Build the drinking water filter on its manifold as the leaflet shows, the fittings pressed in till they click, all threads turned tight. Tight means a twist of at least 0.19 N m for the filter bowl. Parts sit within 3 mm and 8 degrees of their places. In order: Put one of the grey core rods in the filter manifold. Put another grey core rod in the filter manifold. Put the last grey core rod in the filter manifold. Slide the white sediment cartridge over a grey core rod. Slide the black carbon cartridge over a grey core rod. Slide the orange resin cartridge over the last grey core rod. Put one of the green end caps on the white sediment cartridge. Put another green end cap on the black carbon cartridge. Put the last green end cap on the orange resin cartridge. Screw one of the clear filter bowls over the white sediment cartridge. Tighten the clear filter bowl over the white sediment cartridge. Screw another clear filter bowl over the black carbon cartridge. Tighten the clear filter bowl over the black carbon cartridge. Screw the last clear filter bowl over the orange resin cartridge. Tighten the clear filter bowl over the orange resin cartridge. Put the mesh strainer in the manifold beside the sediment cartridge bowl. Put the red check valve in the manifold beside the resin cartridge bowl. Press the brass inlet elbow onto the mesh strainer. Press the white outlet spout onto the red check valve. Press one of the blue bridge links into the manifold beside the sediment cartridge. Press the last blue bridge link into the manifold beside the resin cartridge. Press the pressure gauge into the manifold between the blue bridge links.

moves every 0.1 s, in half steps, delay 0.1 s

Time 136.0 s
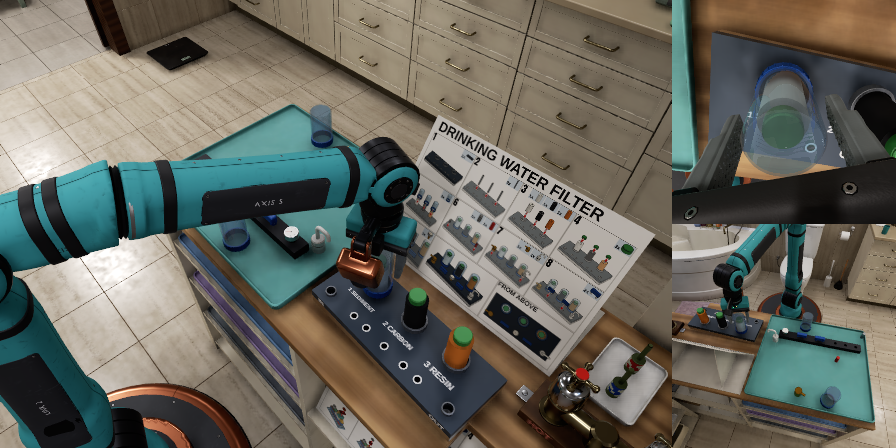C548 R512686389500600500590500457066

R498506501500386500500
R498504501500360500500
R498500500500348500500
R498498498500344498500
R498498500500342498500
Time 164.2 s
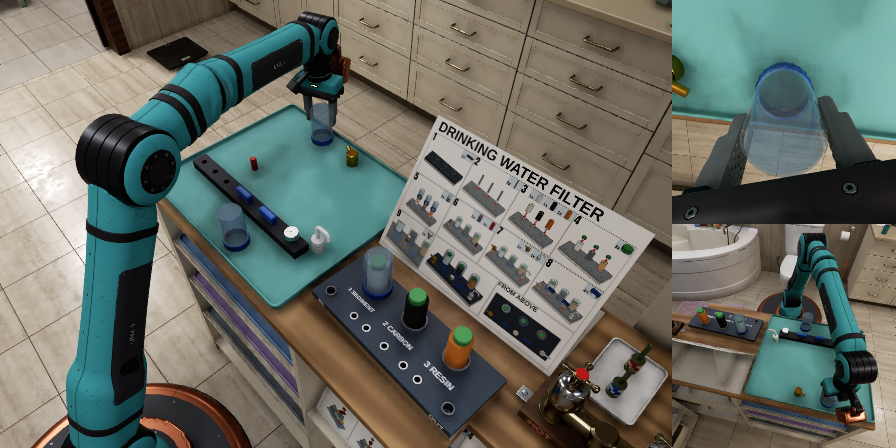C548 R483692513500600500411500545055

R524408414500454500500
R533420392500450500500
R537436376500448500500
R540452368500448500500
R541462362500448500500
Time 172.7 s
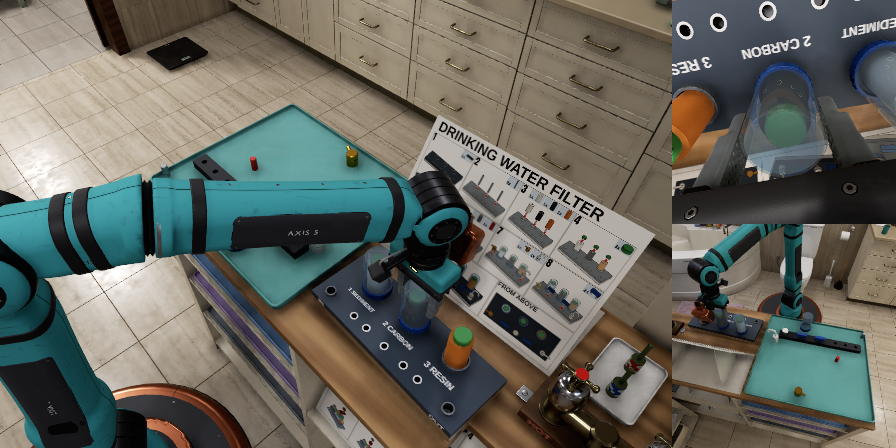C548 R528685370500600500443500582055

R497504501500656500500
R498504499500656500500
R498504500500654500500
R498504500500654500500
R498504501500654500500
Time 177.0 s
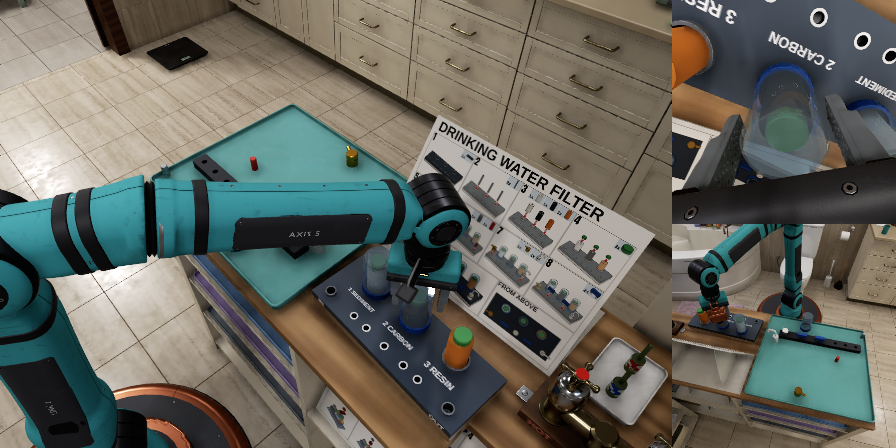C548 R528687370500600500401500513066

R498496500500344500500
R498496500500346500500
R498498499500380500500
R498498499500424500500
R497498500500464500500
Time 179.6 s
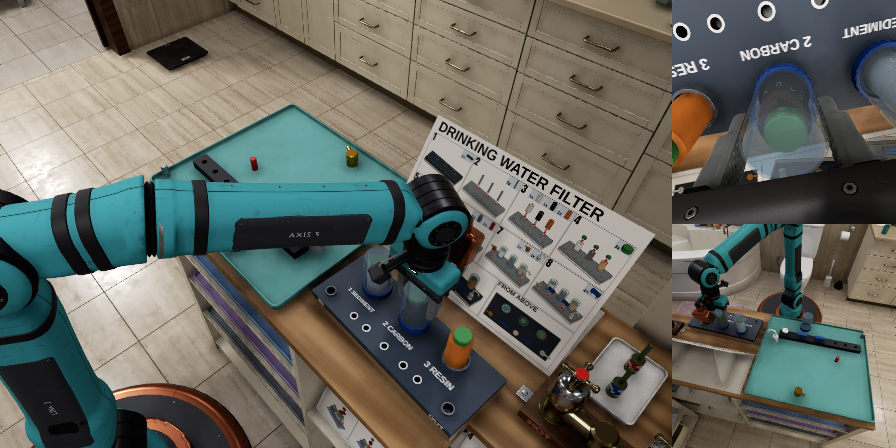C548 R528687370500600500443500582055

R498498499500656500500
R498498500500658500500
R498498500500658500500
R498498500500658500500
R498498501500656500500
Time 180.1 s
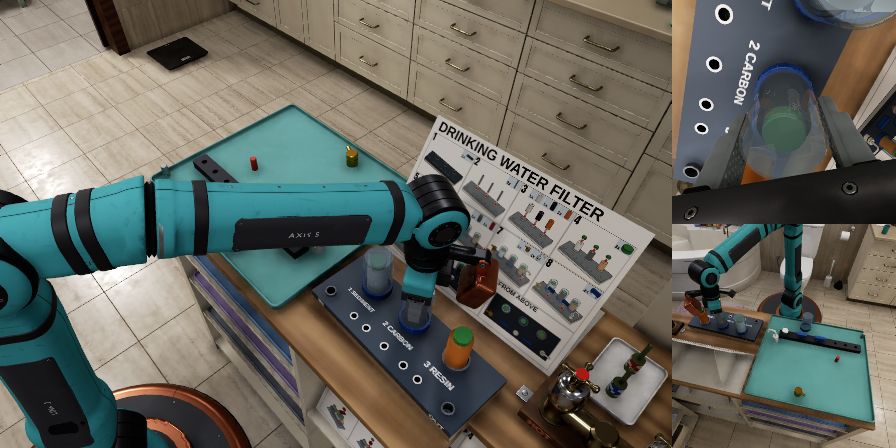C548 R528687370500600500540500592055

R498498501500656500500
R497498500500656500500
R497498501500656500500
R497498501500654500500
R498498500500620500500
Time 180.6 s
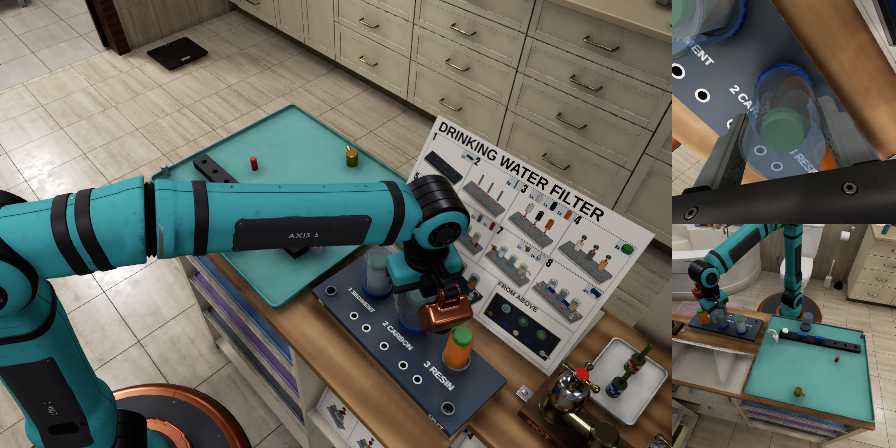C548 R528687370500600500599500515055

R498498500500576500500
hold
hold
hold
hold
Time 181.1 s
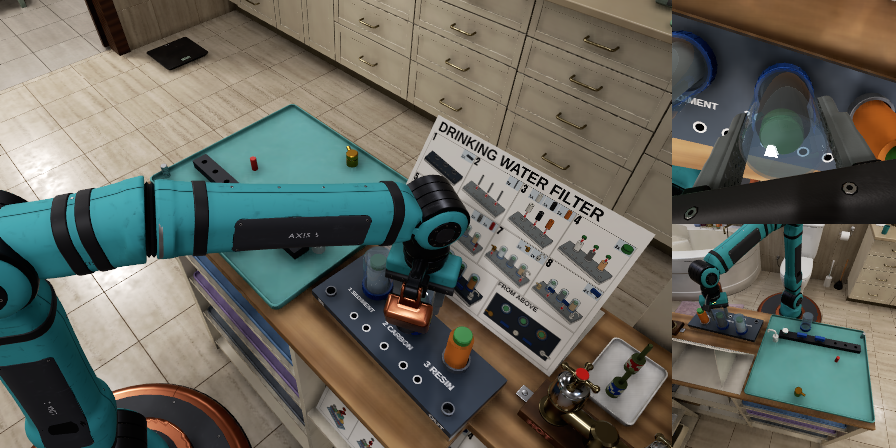C548 R528687370500600500593500463055

R498498501500500500511
hold
hold
R497496499
R497496499500496500500
R497496499500464500500
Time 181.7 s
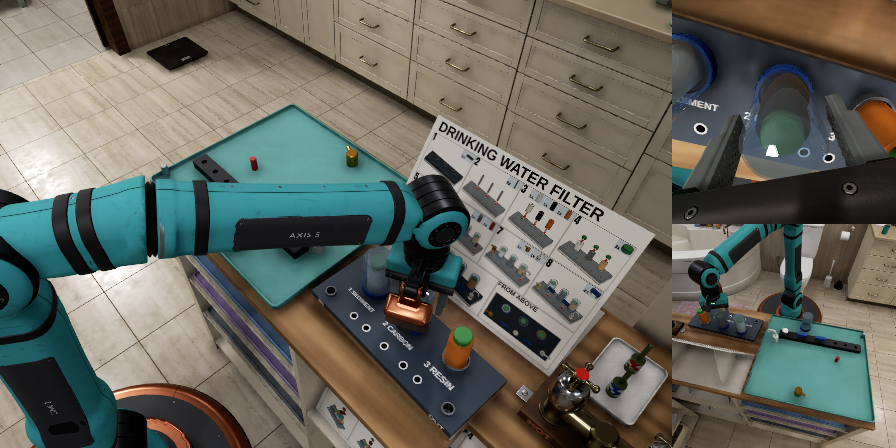C548 R528687370500600500593500463066

R497496499500420500500
R497498499500380500500
R498498500500356500500
R498498500500348500500
R498496500500346500500
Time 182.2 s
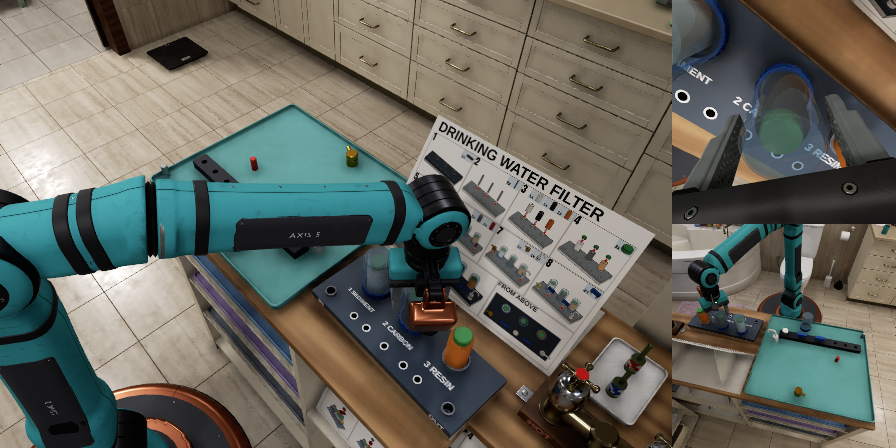C548 R528687370500600500600500510066

R496496499501344498500
R496496498501344498500
R496498499501344498500
R497498500500344500500
R498498501500344500500
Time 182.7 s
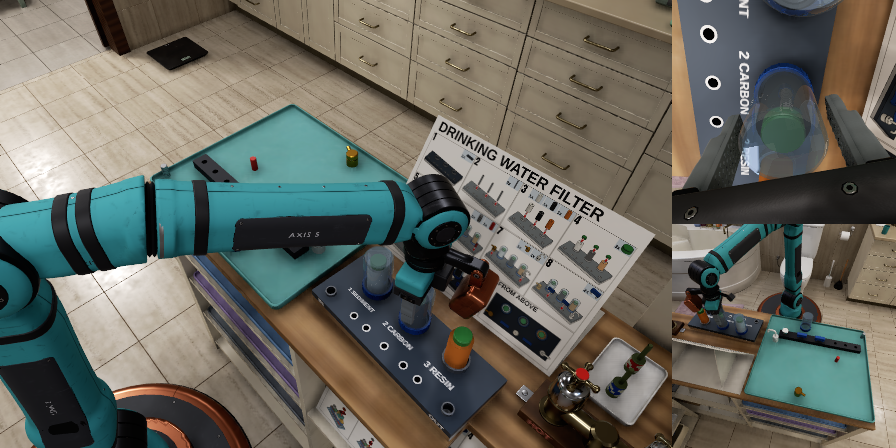C548 R528687370500600500545500589066

R498496501500344500500
R498496500500344500500
R498496500500344500500
R498498499500344500500
R498498499500344500500
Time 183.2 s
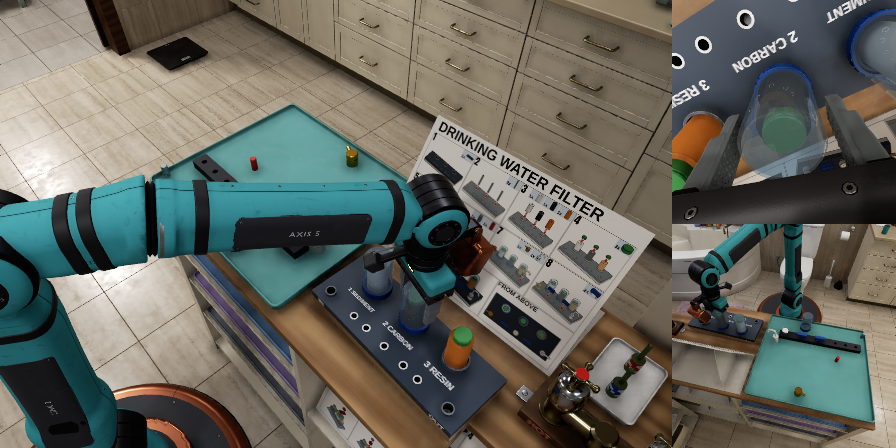C548 R528687370500600500449500586066

R497498497501344501500
R496498498501344502500
R497496499501344502500
R498498500500342500500
R498496500500342500500
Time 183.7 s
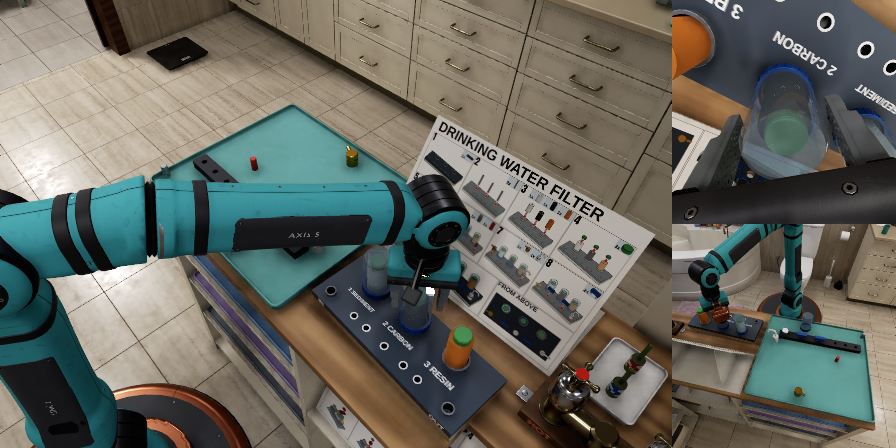C548 R528687370500600500400500503066

R498498500500346500500
R498496499500380500500
R498498499500424500500
hold
R497498500
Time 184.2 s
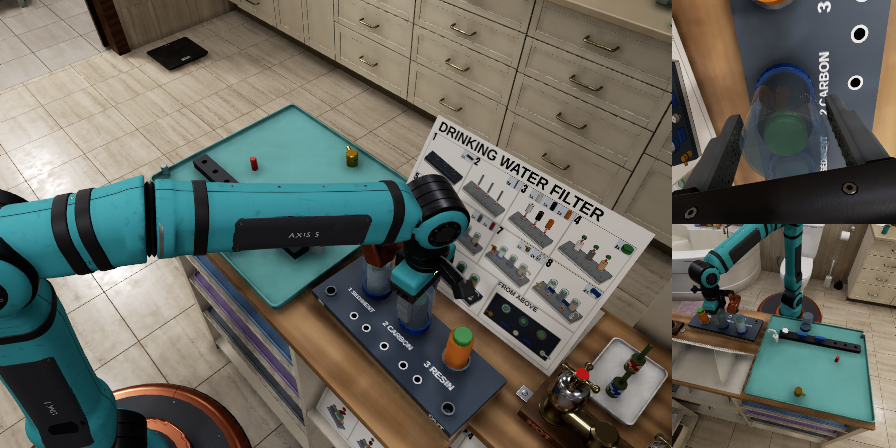C548 R528687370500600500435500424066

hold
hold
R497496500500500500460
R497496500500500500460
R497496500500500500460
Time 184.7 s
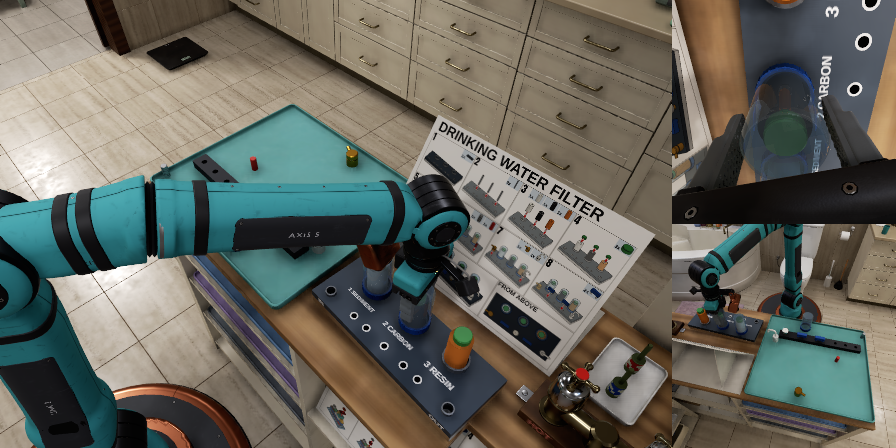C548 R528687370500600500439500421056

R498496501500500500490
R497496500500504500490
R497496500500536500490
R497498500500580500500
R497498500500620500500
R497498500500644500500
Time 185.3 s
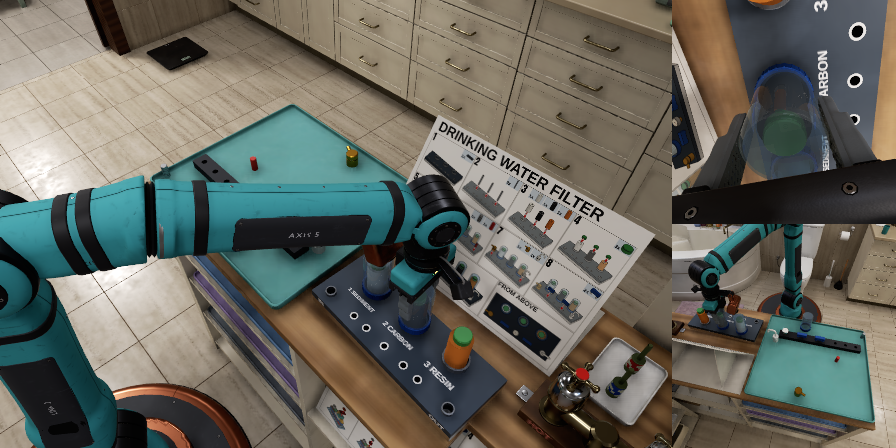C548 R528687370500600500424500435055

R497498500500652500500
R498498499500656500500
R498498500500656500500
R498498500500656500500
R498498500500656500500
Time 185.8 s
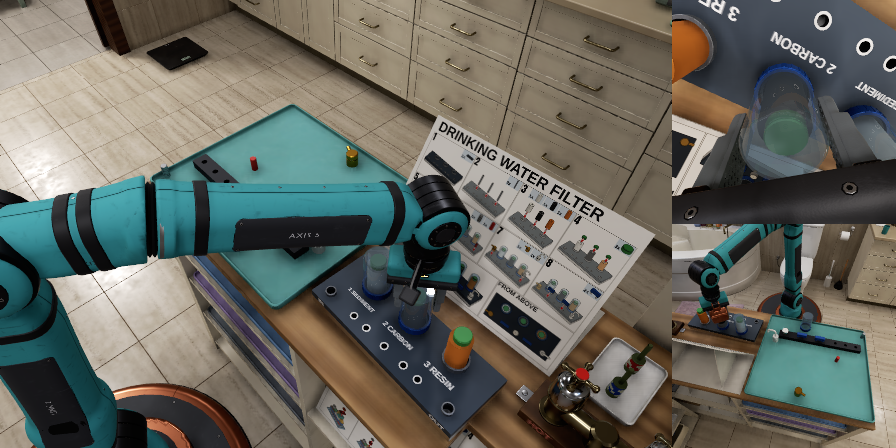C548 R528687370500600500404500526055

R498498501500656500500
R498498501500656500500
R497498500500656500500
R497498501500656500500
R498498499500656500500
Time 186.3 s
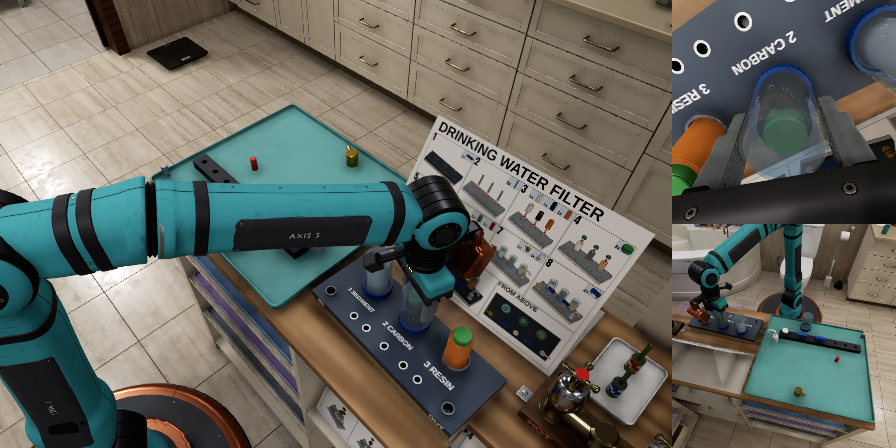C548 R528688370500600500471500596055

R498498500500656500500
R498498500500656500500
R498498500500656500500
R498498501500658500500
R498498501500658500500
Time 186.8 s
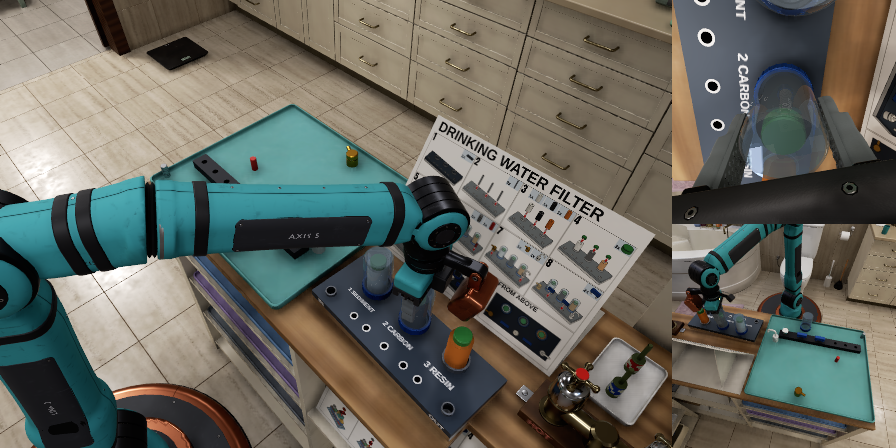C548 R528688370500600500565500576055

R497498500500658500500
R497498501500656500500
R498498499500652500500
R498498500500620500500
R498498500500576500500
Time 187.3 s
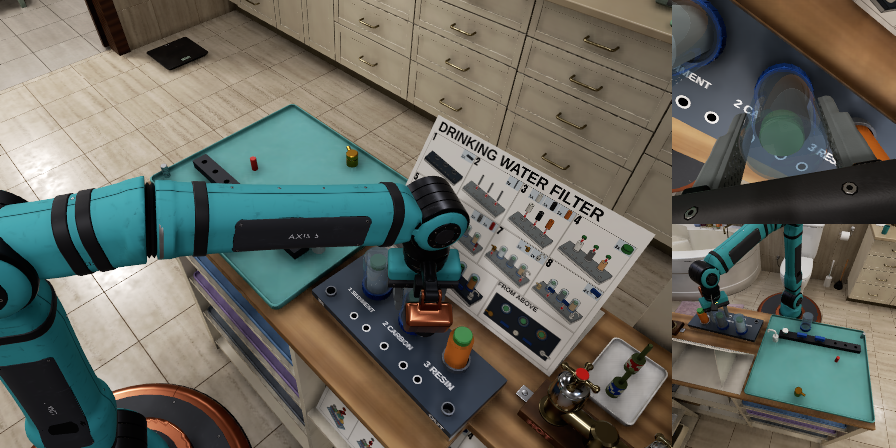C548 R528688370500600500599500486055

hold
hold
hold
hold
R498496501500500500511
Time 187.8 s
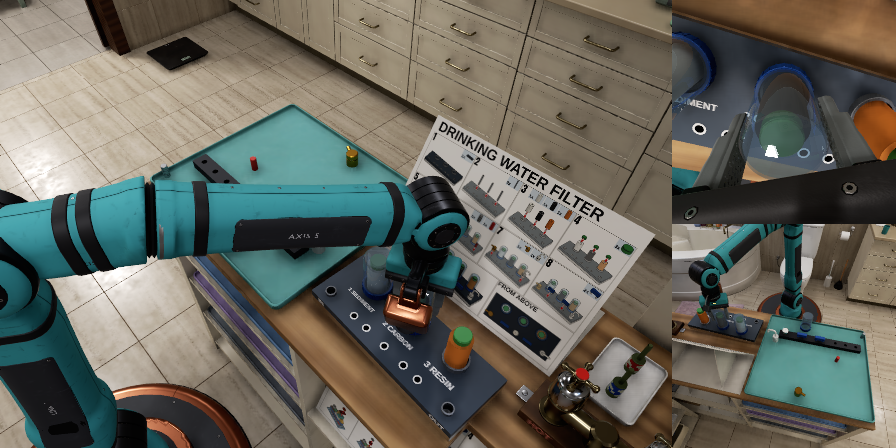C548 R528688370500600500593500463055

hold
hold
hold
R497498499500498500500
R497498499500464500500
R497498499500420500500
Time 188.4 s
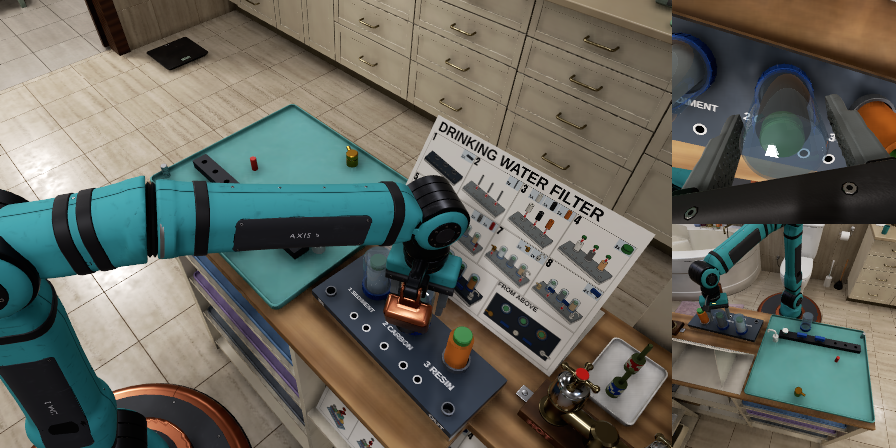C548 R528688370500600500593500463066

R497498499500380500500
R498496499500358500500
R498496500500348500500
R498496500500346500500
R498498499500344500500
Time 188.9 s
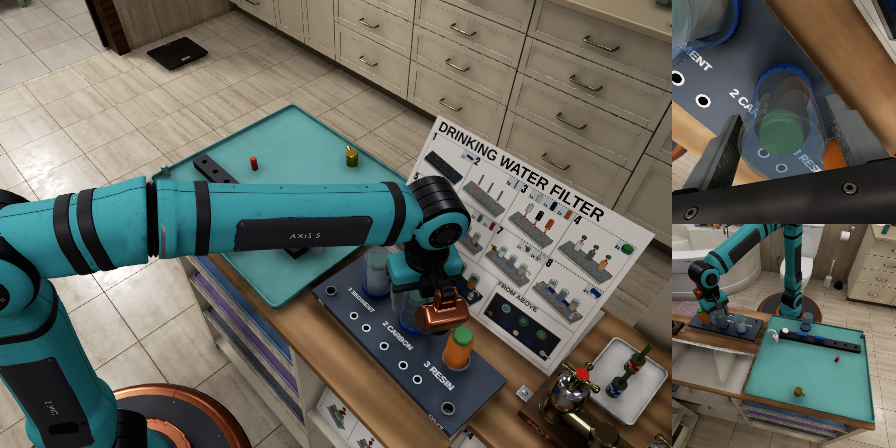C548 R528688370500600500596500529066

R496498498501344498500
R496498499501344498500
R497496500502344499500
R497496499500344500500
R498498501500344500500
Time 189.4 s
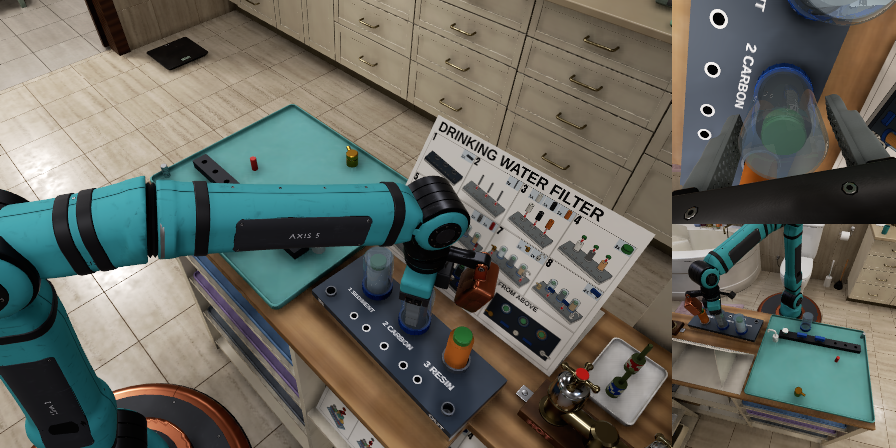C548 R528688370500600500527500596066

R498498500500344500500
R498498500500344500500
R498496499500344500500
R497496498500344500500
R497496500500344500500
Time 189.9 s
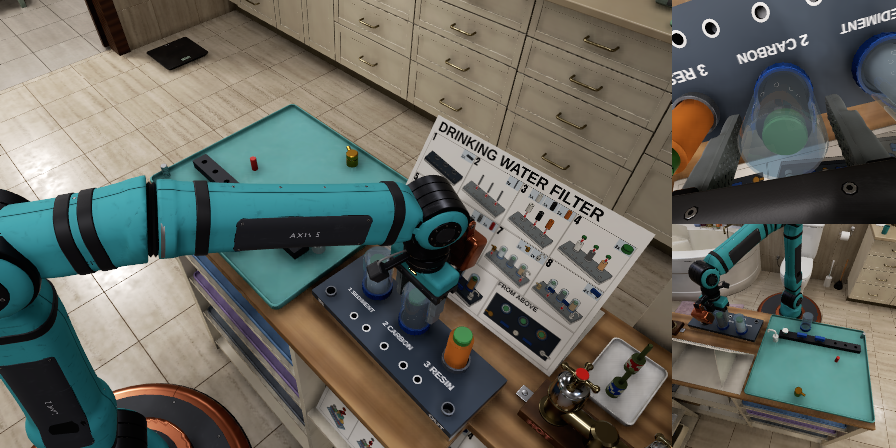C548 R528688370500600500433500574066

R497498500500342500500
R497498499500342500500
R498498499500344502500
R498498498500344502500
R498496500500348502500
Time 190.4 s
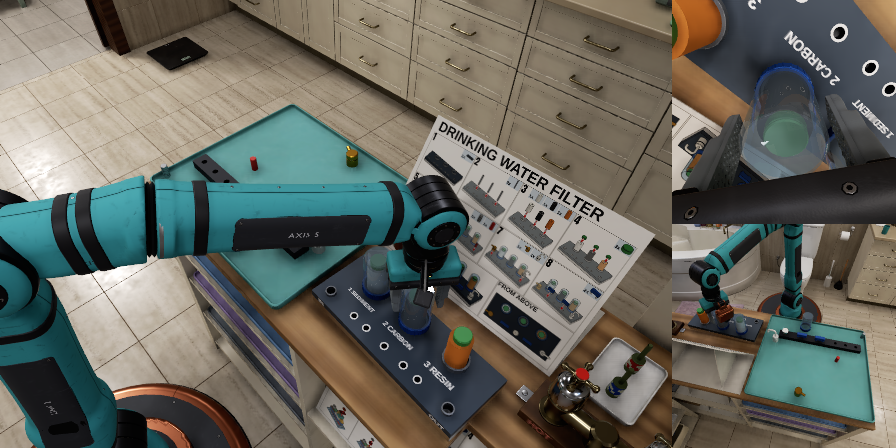C548 R528688370501600500402500482066

R498498499500380500500
R497496501500424500500
hold
hold
R497498500500496500500
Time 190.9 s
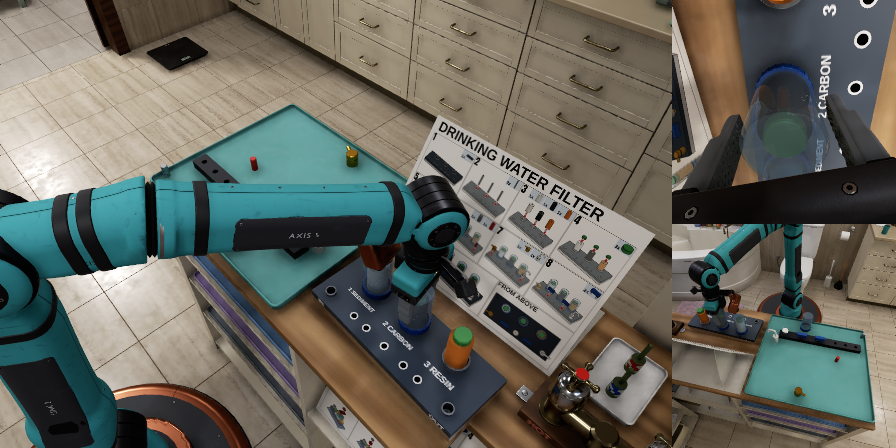C548 R528688370500600500437500422066

hold
hold
R497498500500500500460
R497496500500500500460
R497496500500500500460
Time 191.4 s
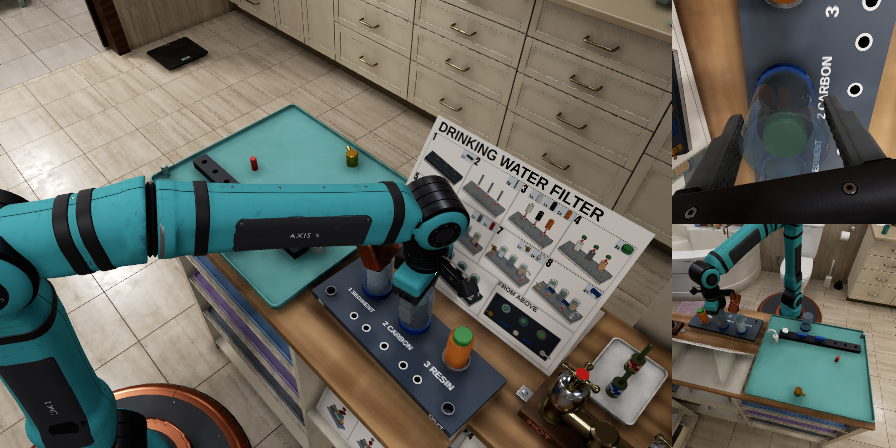C548 R528688370500600500439500421056

R498496501500500500490
R497496500500504500490
R497496500500534500490
R497498500500576500500
R497498500500614500500
R499498499500636500500
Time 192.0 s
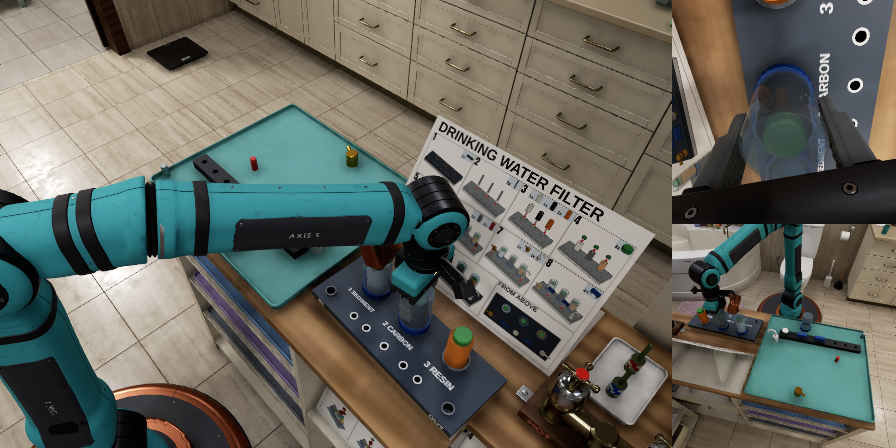C548 R528688370500600500430500429055

R498498499500644500500
R498498499500646500500
R498498499500648500500
R498498500500648498500
R498498500500648498500
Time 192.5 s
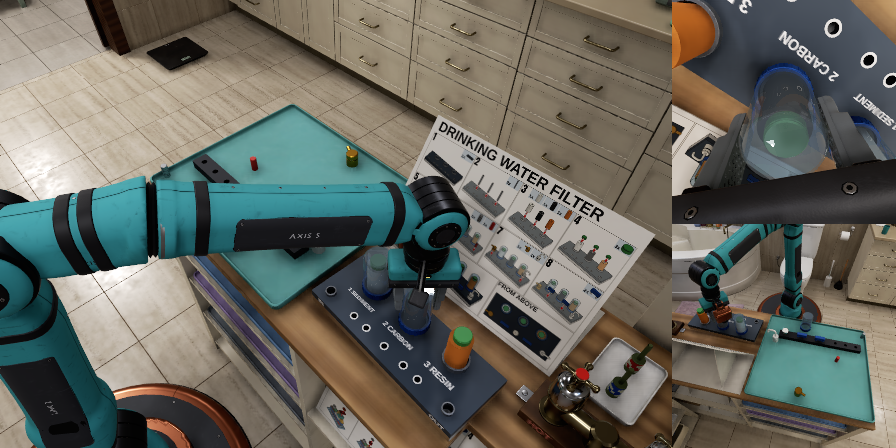C548 R528688370500600500401500511055

R498498501499648498500
R497498499500648500500
R497498500500648500500
R497498500500648500500
R498498499500648500500
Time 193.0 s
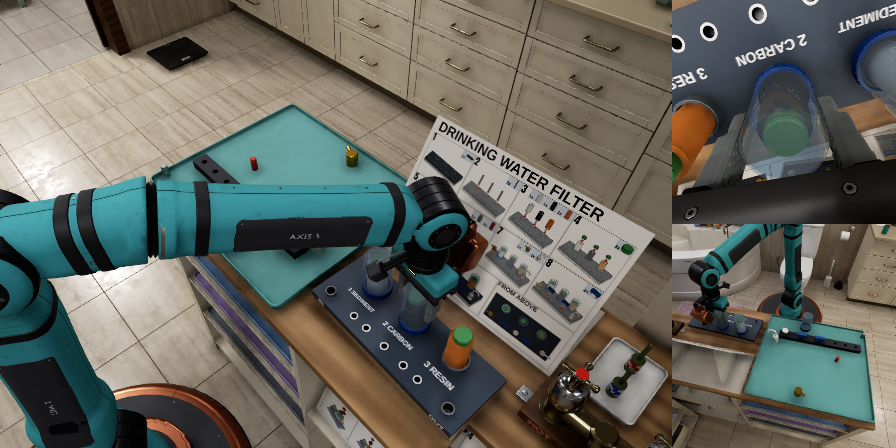C548 R528688370500600500451500587055

R498498499500648500500
R498498500500648500500
R498498500500648500500
R498498501500648500500
R498498501500648500500
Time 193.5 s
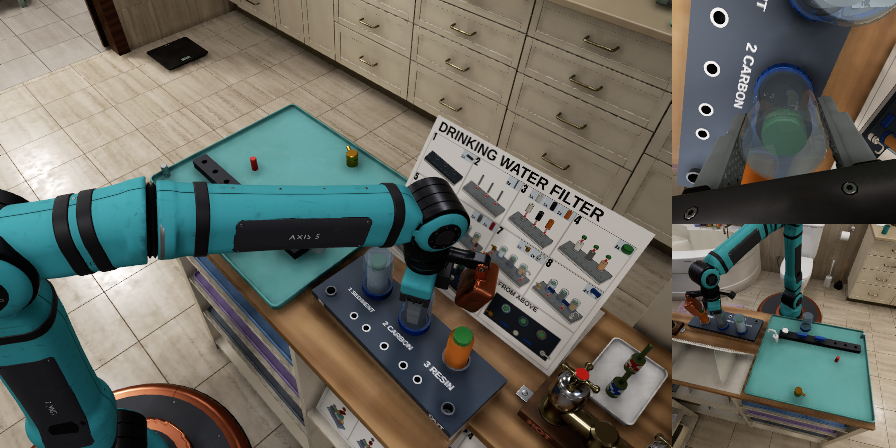C548 R528688370500600500543500590055

R497498500500648500500
R497498500500648500500
R497498501500646500500
R497498501500636500500
R498498500500620500500
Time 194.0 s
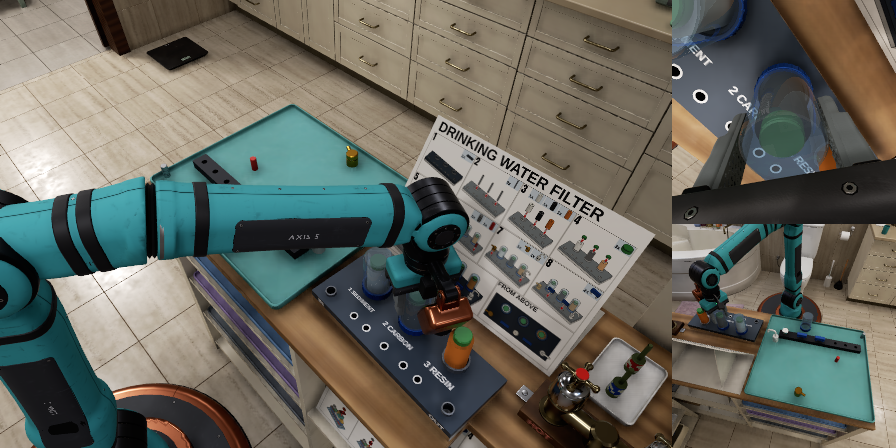C548 R528688370500600500599500517055

R498498500500598500500
R498498500500578500500
R498498501500560500500
R498498501500548500500
R498498501500536500500
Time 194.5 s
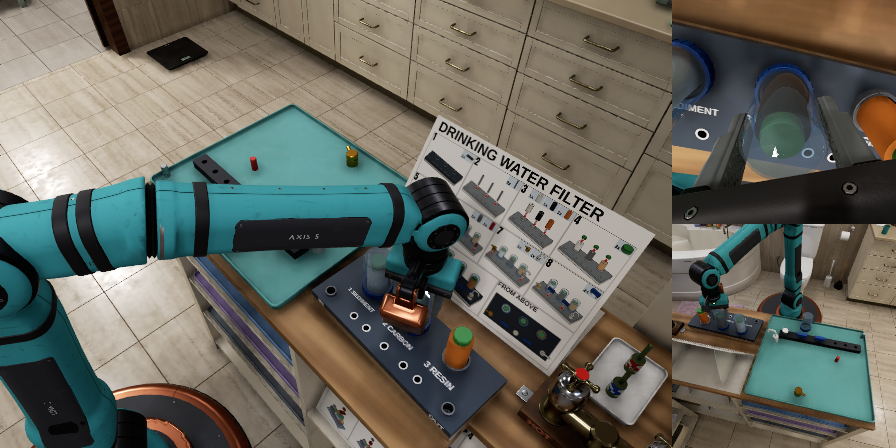C548 R528688370500600500589500454055

R498498501500528500500
R498498501500520500500
hold
hold
hold
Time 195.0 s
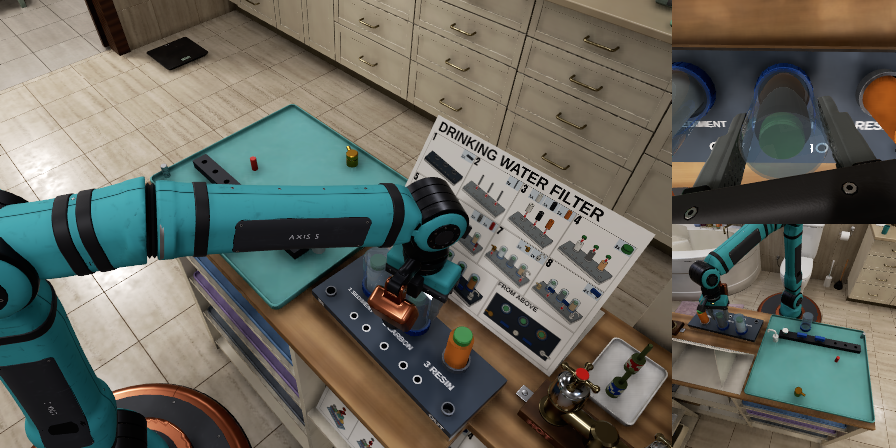C548 R528688370500600500579500439055

hold
R497498500500500500500
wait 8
R497498500500500500517
hold
hold
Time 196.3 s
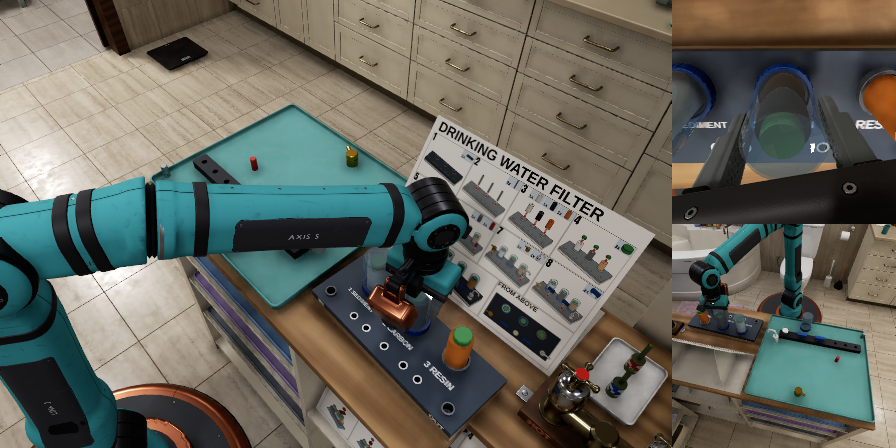C548 R528688370500600500579500439065

hold
R497484500
R497458500
R498432501
R496410501500496500500
R486406508500490500500
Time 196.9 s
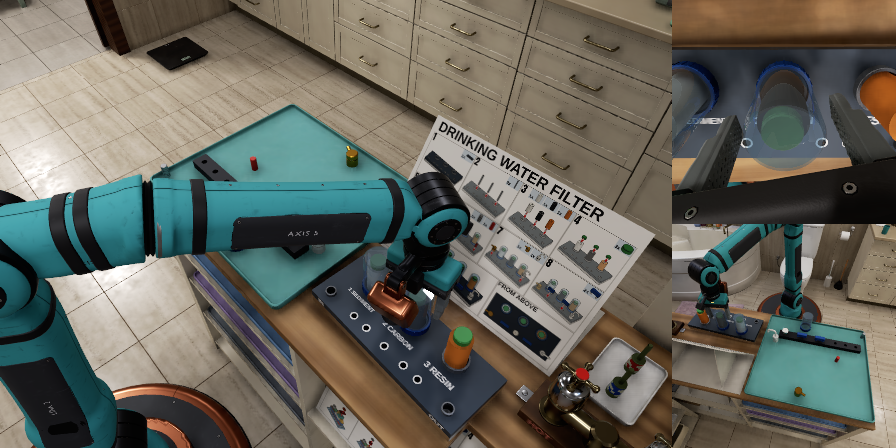C548 R528685370500600500579500439072

R465414520500478500500
R438430537500466500500
R411450554500456500500
R391470567500450500500
R380486576500448500500
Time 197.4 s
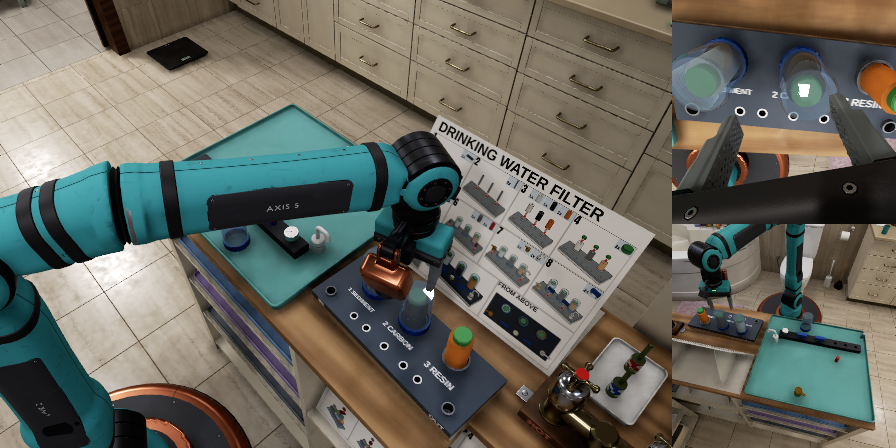C548 R521670374500600500587500450072

R375498577500446500500
R374504577500444500500
R374508577501444502500
R374512579500444502500
R372512579502444502500
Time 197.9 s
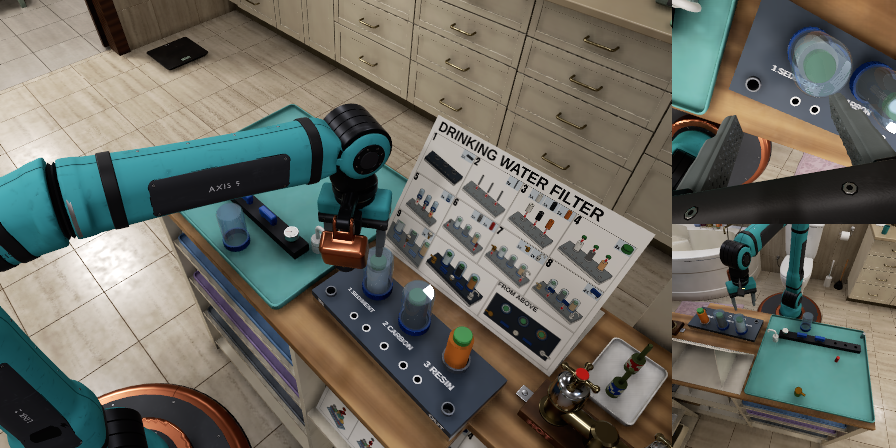C548 R499669388501600499599499483072

R371512579502444500500
R372512578502444500500
R373510579502444500500
R374512578500444502500
R373512580500444502500
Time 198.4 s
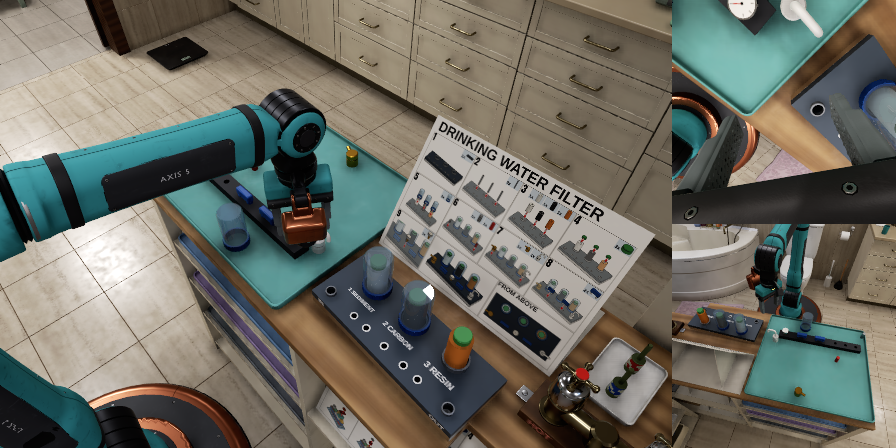C548 R476672403501600500598499519072

R374512578499444502500
R373514579502444501500
R376518577502444501500
R378526574502446501500
R392532565502450501500
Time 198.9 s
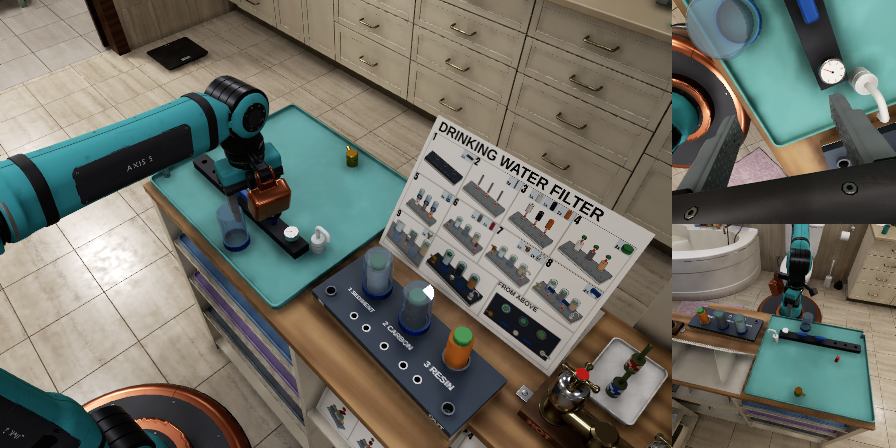C548 R453675418501600499585500552072

R417538551500460503500
R444534534500470503500
R470524518
hold
hold
